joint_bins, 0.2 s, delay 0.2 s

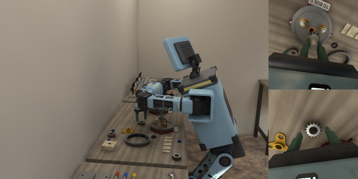R joints 104 32 -91 96 83 -85 -79, 507 -140 47, 0 0 -100, -60 -80 0, 70. L joints 111 -1 -85 104 -90 95 -62, 335 -87 142, -1 0 -100, -23 97 0, 23. Torso joints 442. Base. Camera -34 1794 831, 29 -92 -26, -96 -29 -1

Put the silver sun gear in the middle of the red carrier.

128 128 128 128 128 128 128 163 128 128 128 128 128 128 128 1 128 128 128 128
